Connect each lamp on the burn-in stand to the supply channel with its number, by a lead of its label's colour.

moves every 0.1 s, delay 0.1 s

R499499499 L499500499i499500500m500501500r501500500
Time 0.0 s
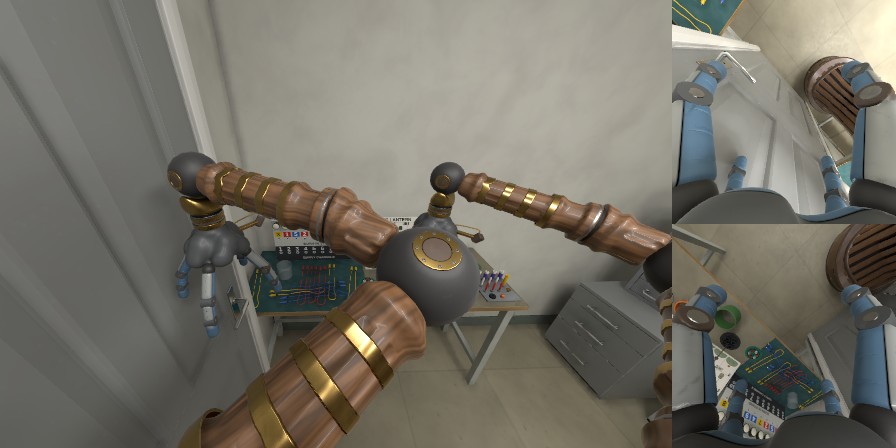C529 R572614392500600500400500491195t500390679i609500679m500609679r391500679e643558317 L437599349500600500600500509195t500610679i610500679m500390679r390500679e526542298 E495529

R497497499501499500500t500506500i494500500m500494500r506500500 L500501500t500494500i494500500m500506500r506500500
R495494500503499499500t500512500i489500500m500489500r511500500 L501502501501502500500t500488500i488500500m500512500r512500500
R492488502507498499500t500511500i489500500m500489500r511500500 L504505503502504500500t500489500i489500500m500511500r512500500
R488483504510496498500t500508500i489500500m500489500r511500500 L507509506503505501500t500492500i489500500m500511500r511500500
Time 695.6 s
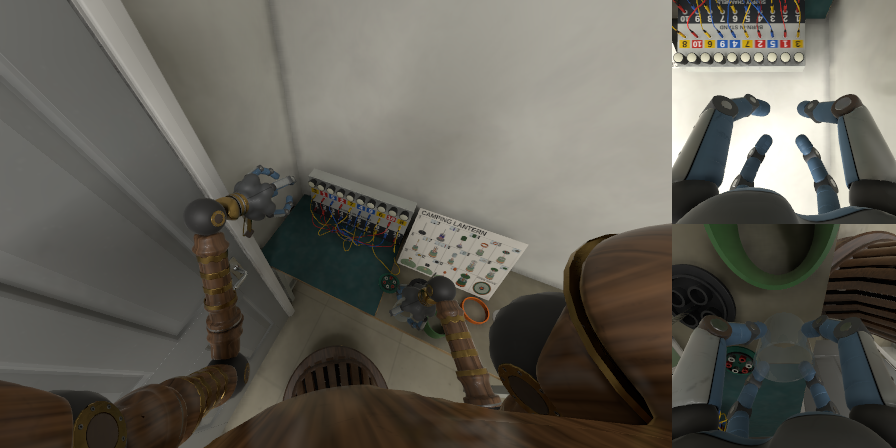C554 R572736314487599506406490467074t500454679i546501679m500547679r453500678e589659206 L457630380538548579421562500060t500540679i540500679m500460678r460500679e431673255 E490554

R479488510
R470491515
R464494519
R460497521
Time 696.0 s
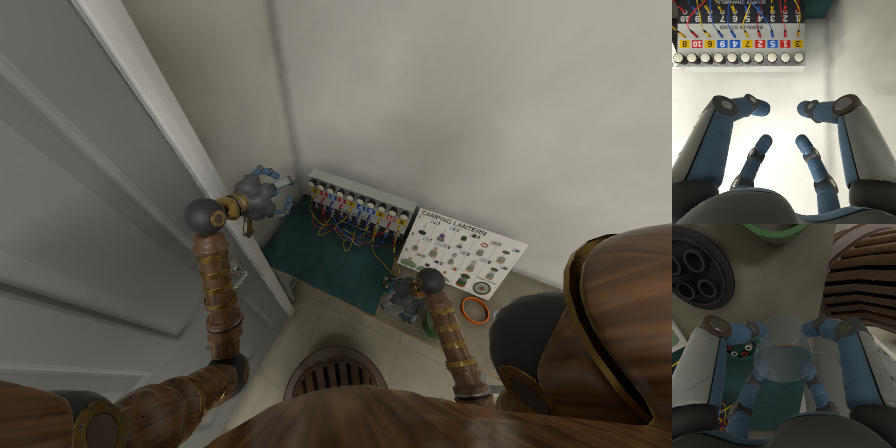C554 R561731320487599506406490467074t500454679i546501679m500547679r453500678e588662211 L457630381538548579421562500060t500540679i540500679m500460678r460500679e431673255 E490554

R459498522
R459498522
R459498522
R458498522
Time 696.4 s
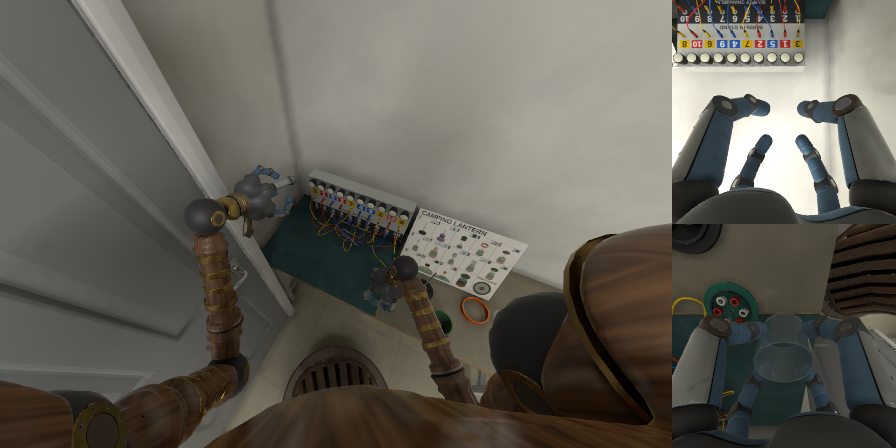C554 R544731330487599506406490467074t500454679i546501679m500547679r453500678e582668224 L457630380538548579421562500060t500540679i540500678m500460678r460500679e431673255 E490554

R459498523m501484495
R460499523
R459499523
R460499524
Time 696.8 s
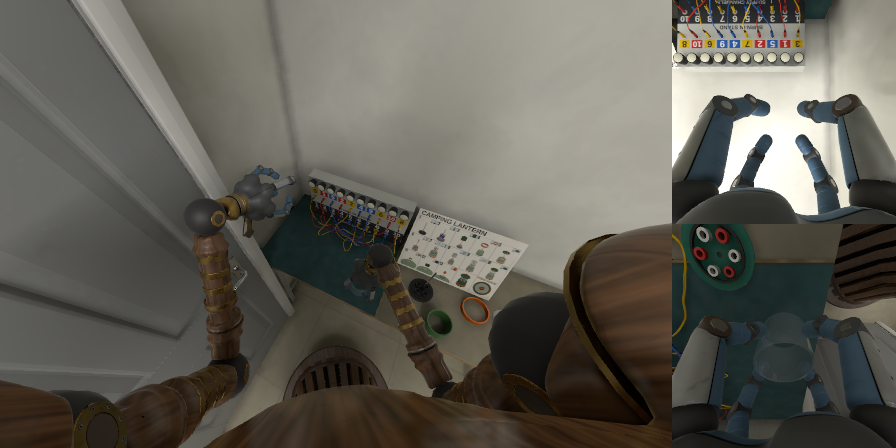C554 R525731340487599505406490467073t500454679i546500679m500547679r453500678e574673238 L457630380538548579421562500060t500540679i540500679m500460678r460500679e431673254 E490554

R460499525
R461499525
R461499524
R460499524
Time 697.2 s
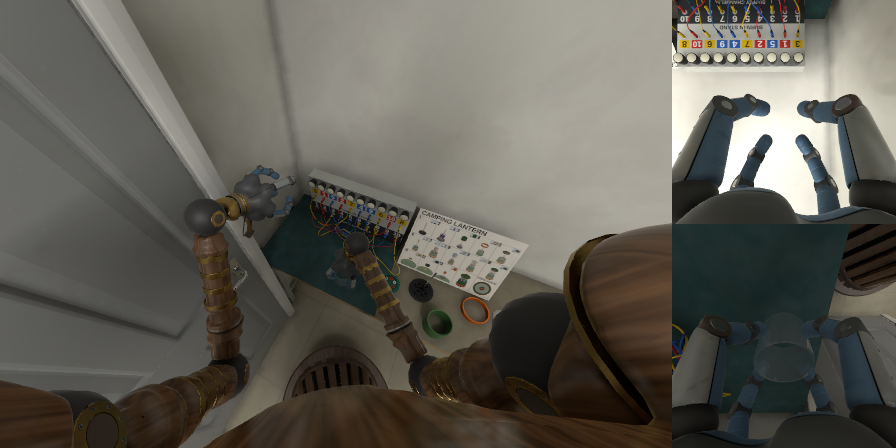C554 R508731351488599505406490467073t500454679i546500679m500547679r453500678e563675253 L457630380538548579421562500060t500540679i540500678m500460678r460500679e432673254 E490554

R460499525
R461499525
R462499525
R464499526
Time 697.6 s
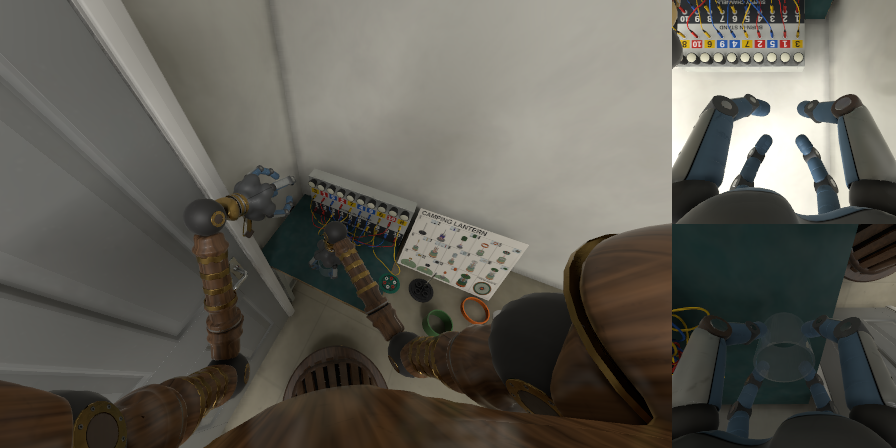C554 R490731363488599505406490467073t500454679i546500679m500547679r453500678e551674267 L457630380538548579421562500060t500540679i540500678m500460678r460500679e432673254 E490554

R467499528
R471500531
R476501533
R480501535
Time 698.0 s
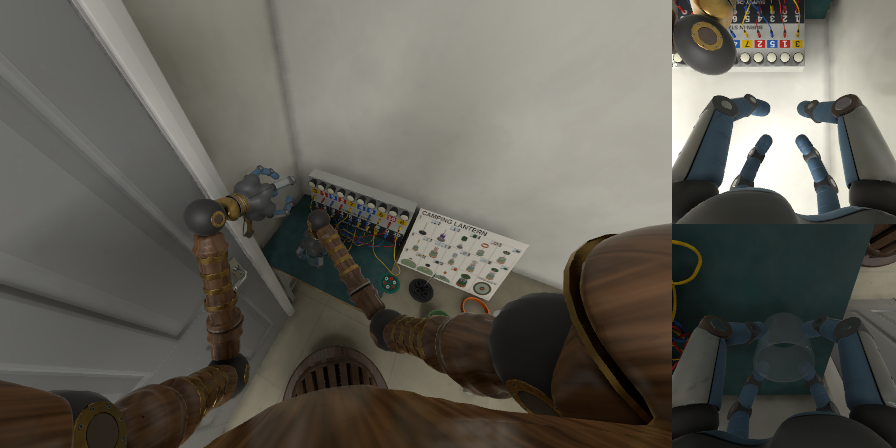C554 R476732376488599505406490467073t500454679i546500679m500547679r453500678e539670281 L457630380538548579421562500060t500540679i540500679m500460678r460500679e432673254 E490554

R482501537
R484501538
R486502536
R490502533
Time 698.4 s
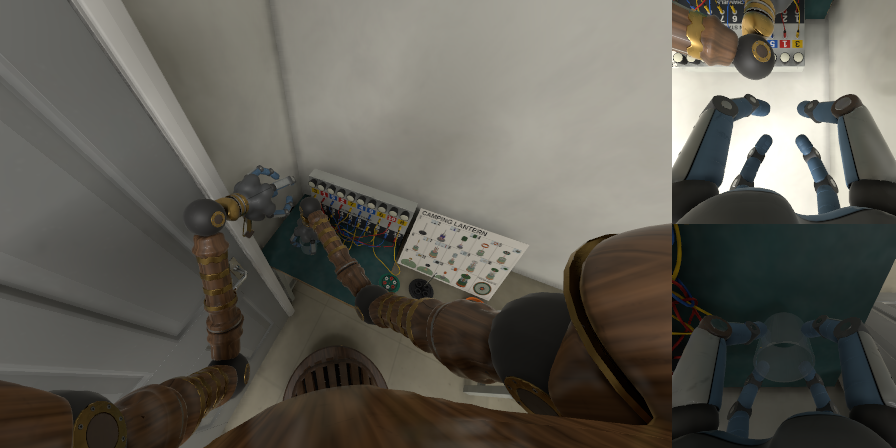C554 R467733392488599505406490467073t500454679i546500679m500547679r453500678e529663296 L457630380538548579421562500060t500540679i540500678m500460678r460500679e432673254 E490554

R494503530
R499503525
R502504520
R504505514
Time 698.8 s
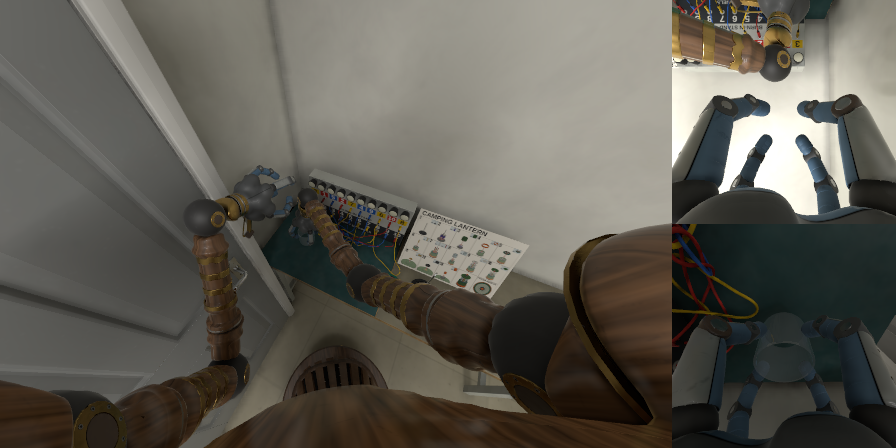C554 R465735405488599505406490467073t500454679i546500679m500547679r453500678e523654309 L457630379538548579421562500060t500540679i540500678m500460678r460500679e432673253 E490554

R504504509
R503503504
R501502501
hold
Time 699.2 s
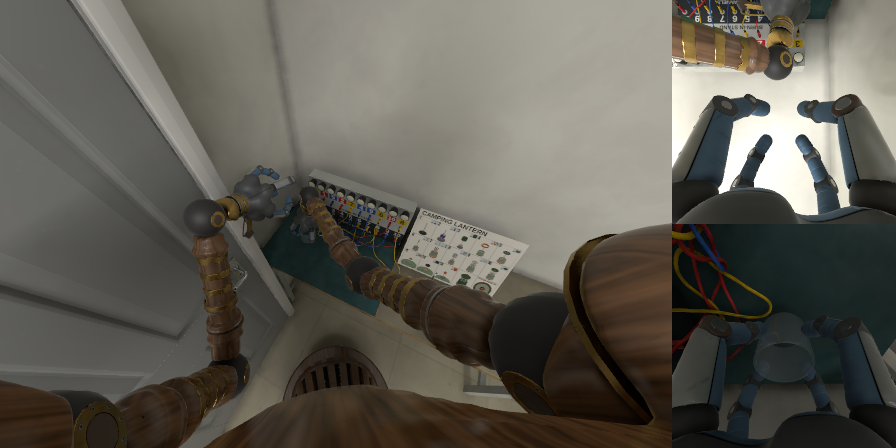C554 R465737409487599505406490467073t500454679i546500679m500547679r453500678e522651313 L457630379538548579421562500060t500540679i540500678m500460678r460500679e432673253 E490554

hold
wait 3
R502499499
R503499499
hold
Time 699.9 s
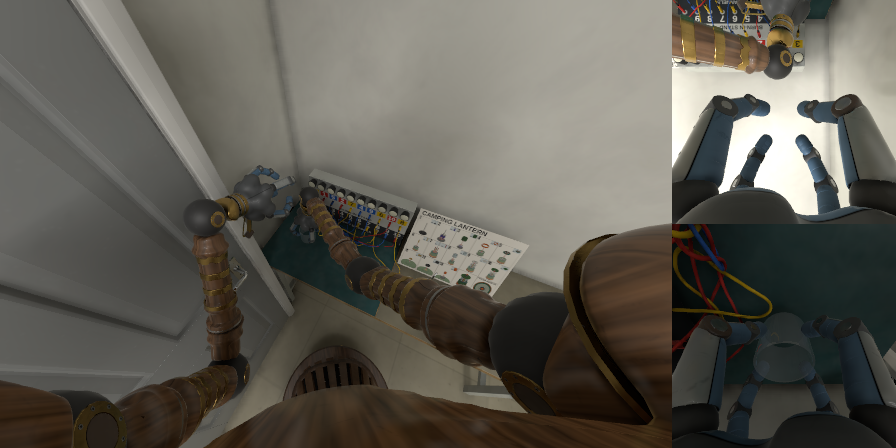C554 R465738409487599506406490467073t500454679i546500679m500547679r453500678e522651313 L457630379538548579421562500060t500540679i540500678m500460678r460500679e432673253 E490554

hold
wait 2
R501500499
hold
R501500499
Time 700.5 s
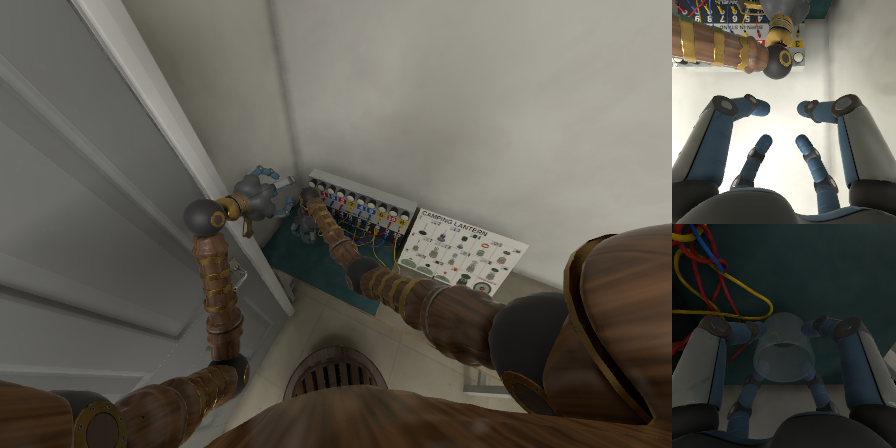C554 R466738409487599506406490467073t500454679i546500679m500547679r453500678e522651313 L457630379538548579421562500060t500540679i540500678m500460678r460500679e432673253 E490554

R501501499
R501501499
hold
R501500499
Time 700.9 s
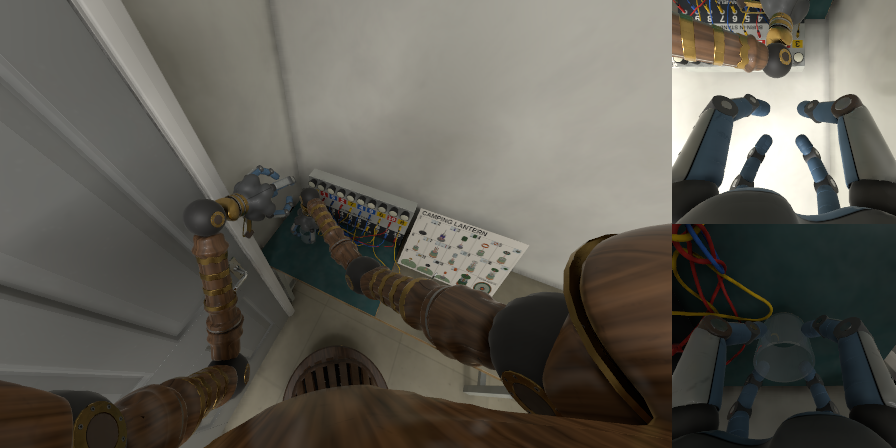C554 R466739409487599506406490467073t500454679i546500679m500547679r453500678e522651313 L457630379538548579421562500060t500540679i540500678m500460678r460500679e432673253 E490554

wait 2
Rt500521492i469498487m501469487r529500488
R500499499i469499487
Rt500507498i489500497m500489497r510500497
Rt500499500i501500500m500501500r499500500
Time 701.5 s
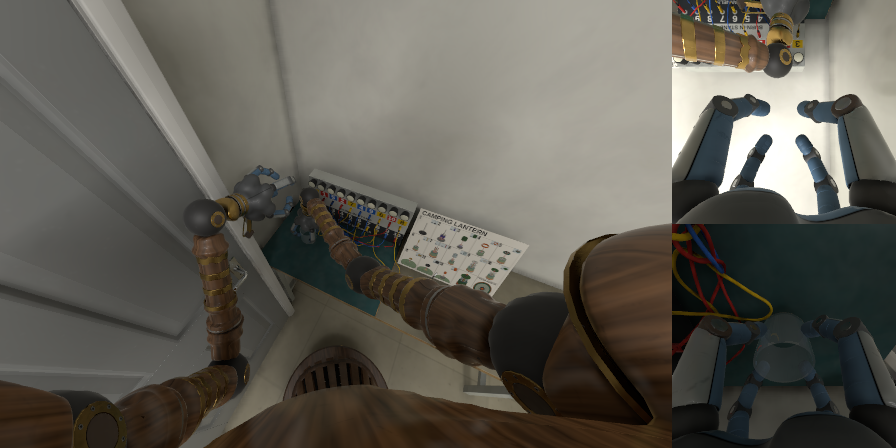C554 R466739409487599506406490467073t500454679i546500679m501546678r454500678e522651313 L457630379538548579421562500060t500540679i540500679m500460678r460500679e432673253 E490554

Rt500498500i502500500m500502500r498500500
Rt500498500i502500500m500502500r498500500
Rt500498500i502500500m500502500r498500500
Rt500494500i506500500m500505500r495500500
Rt500490500i510500500m500509500r490500500
Rr492500500
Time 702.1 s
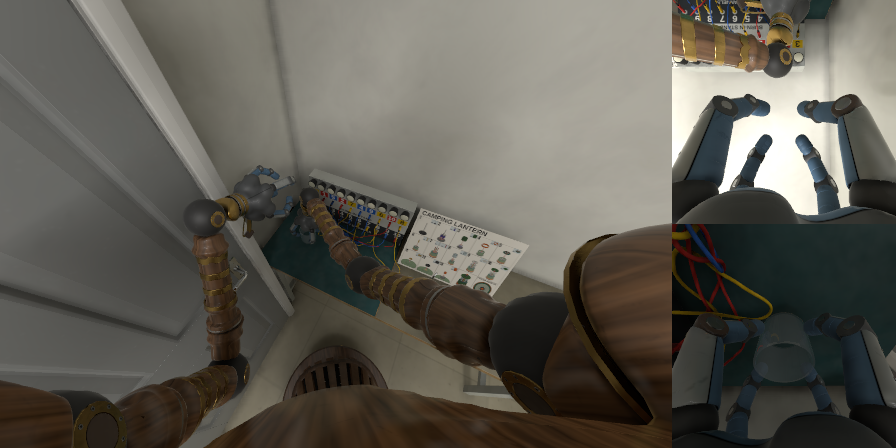C554 R466739409487599506406490467085t500448679i552500679m500552679r448500678e522651313 L457630379538548579421562500060t500540679i540500678m500460678r460500679e432673253 E490554

hold
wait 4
R501498499t500499500i501500500m500501500r499500500
R501496499
R501493499t500498500i502500500m500502500r498500500
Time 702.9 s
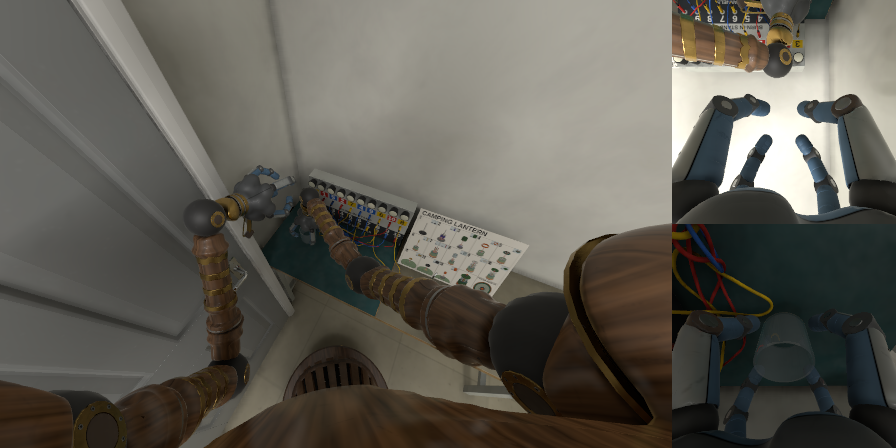C554 R466739409487599506406490467098t500441679i559500679m500559679r441500678e522651313 L457630379538548579421562500060t500540679i540500678m500460678r460500679e432673253 E490554

R501488498
R501483498
R501479498
R501477497
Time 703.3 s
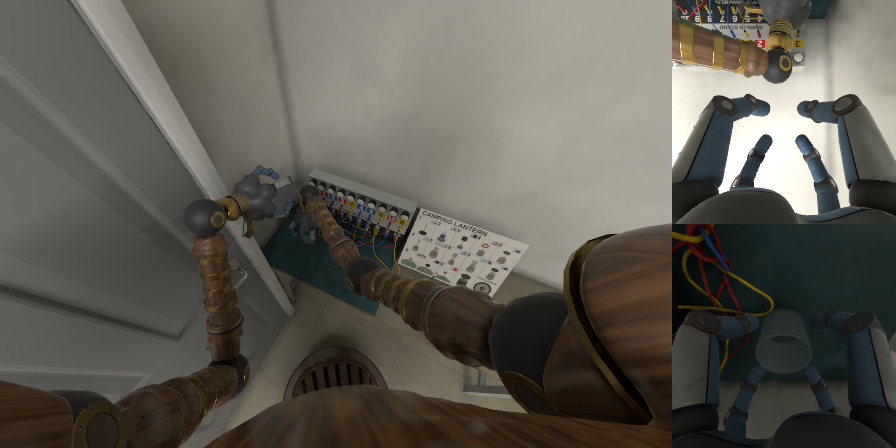C554 R466734409487599506406490467101t500439679i561500679m500560679r440500678e523652312 L457630379538548579421562500060t500540679i540500678m500460678r460500679e432673253 E490554

R504477491
R508478484
R513481474
R517485466e511518472
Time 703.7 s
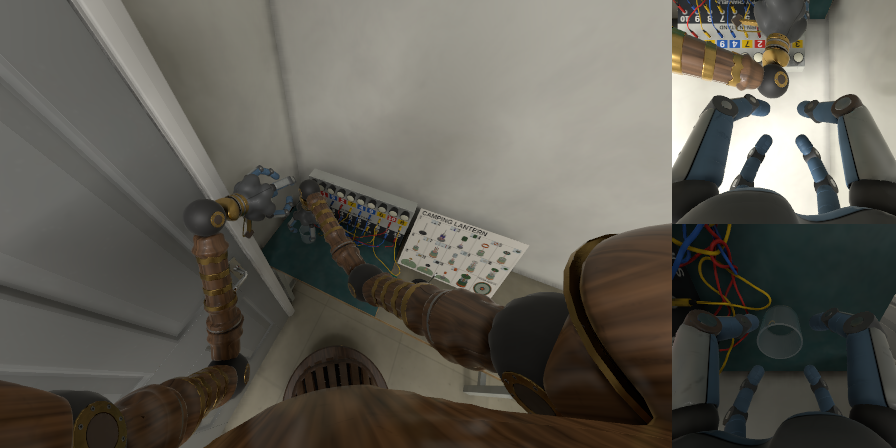C554 R467724405487599506406490467101t500439679i561500679m500560679r439500678e525655308 L457630379538548579421562500060t500540679i540500679m500460678r460500679e432673253 E490554

R519488460
R521489458
R523488457501500498500
R523486458503500497500
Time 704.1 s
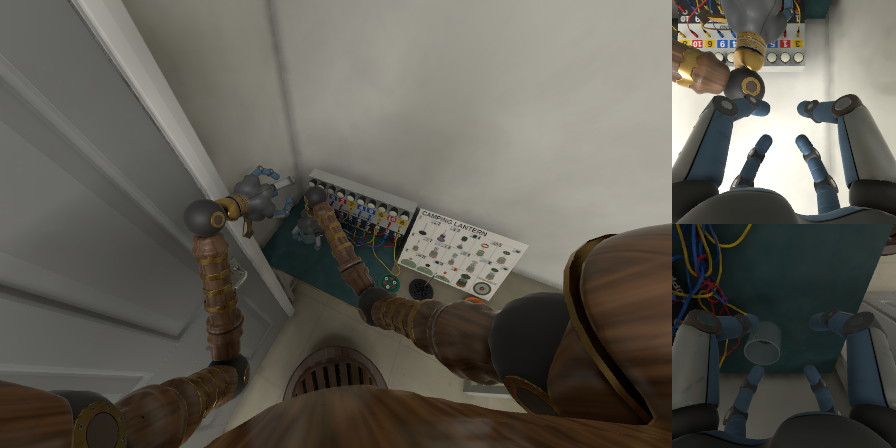C554 R475718389487599507406490467101t500439679i561500679m500560679r439500678e532665293 L457630380538548579421562500060t500540679i540500678m500460678r460500679e432673253 E490554

R524484457505500496500
R525483457507501495500
R525482456508501494500
R525481457509501494500
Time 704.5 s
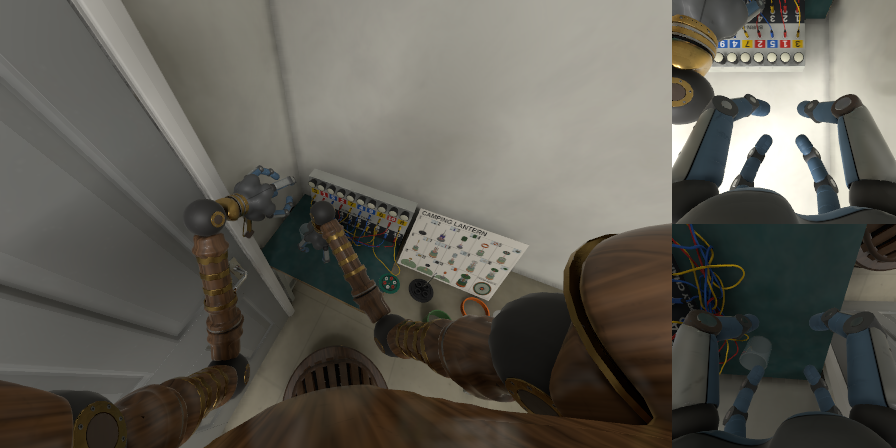C554 R486711371492598516406498467101t500439679i561500679m500560679r439500678e544672275 L457630380538548579421562500060t500540679i540500678m500460678r460500679e432673254 E490554

R524482459509500494500
R522484463508500495500
R517488472506501496500
R511493481503501497500
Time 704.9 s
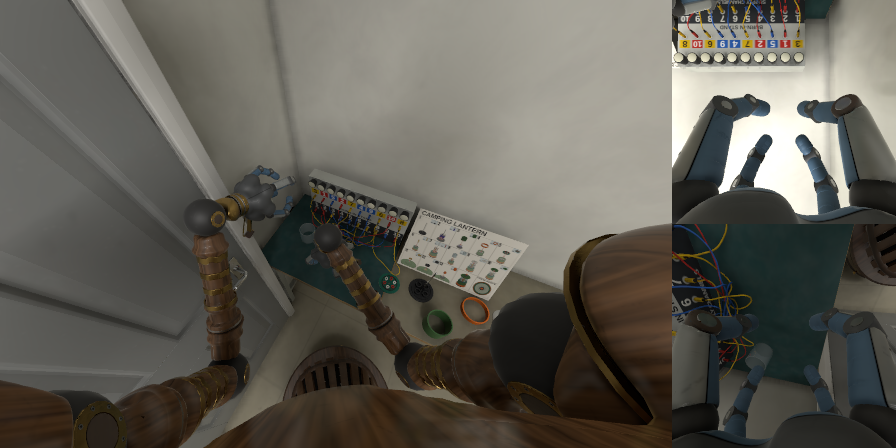C554 R496703355500596530406510468101t500439679i561500679m500560679r439500678e556675259 L457630380538548579421562500060t500540679i540500678m500460678r460500679e432673254 E490554

R505497491501500498500
hold
hold
hold
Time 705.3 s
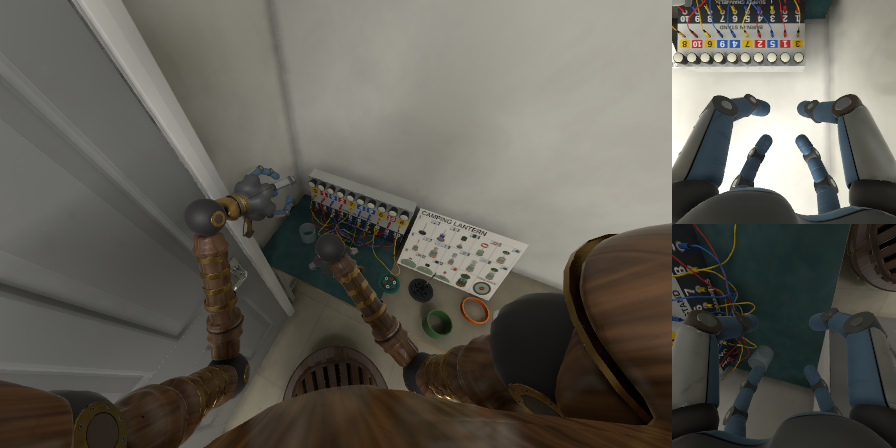C554 R499701350503594533406513469101t500439679i561500679m500560679r439500678e560675254 L457630380538548579421562500060t500540679i540500679m500460678r460500679e432673254 E490554

R501499498
hold
hold
hold
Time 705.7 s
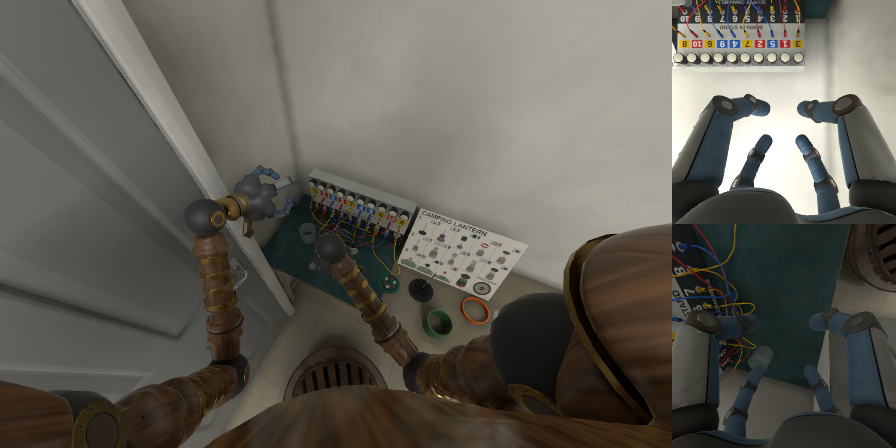C554 R499701350503595532406513469101t500439679i561500679m500560679r439500678e560675254 L457630380538548579421562500060t500540679i540500679m500460678r460500679e432673254 E490554

hold
hold
hold
hold
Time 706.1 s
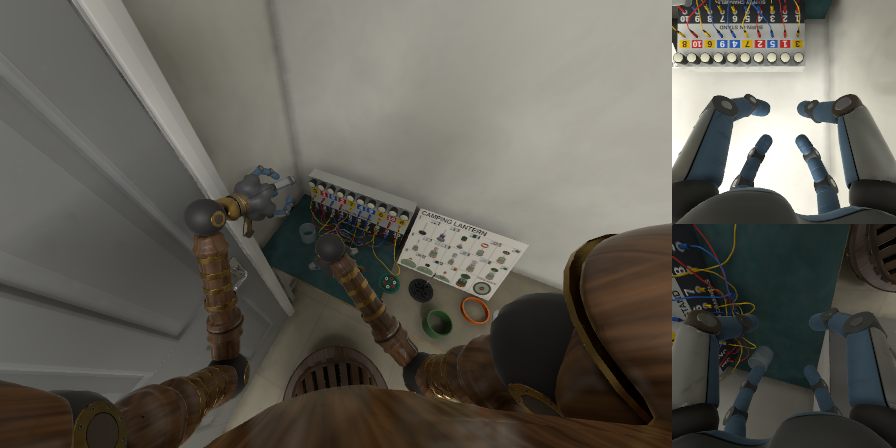C554 R499701350503595532406513469101t500439679i561500679m500560679r439500678e560675254 L457630380538548579421562500060t500540679i540500678m500460678r460500679e432673254 E490554

hold
hold
hold
hold
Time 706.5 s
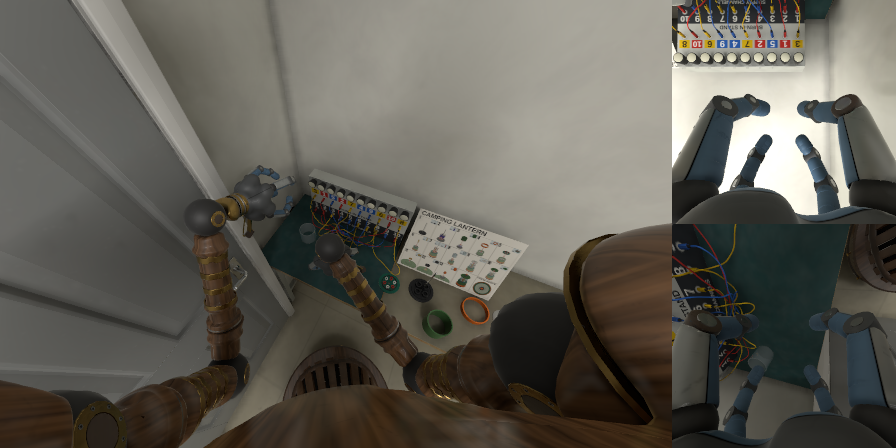C554 R499701350503595532406513469101t500439679i561500679m500560679r439500678e560675254 L457630380538548579421562500060t500540679i540500678m500460678r460500679e432673254 E490554

done
